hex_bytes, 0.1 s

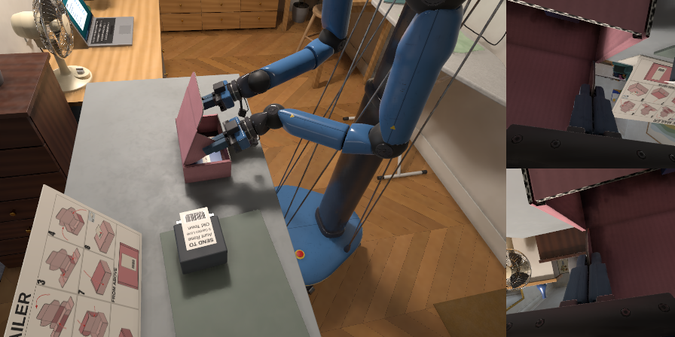R -142 698 864, -91 37 -17, 18 -2 -98, 6. L -91 699 668, -88 38 -29, 32 2 -95, 6. Base. Camera 833, 5 76 65, 100 -7 0

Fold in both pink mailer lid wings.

82D7FF7F57F978080CFFC82D8057F48087937FBFFF800800800
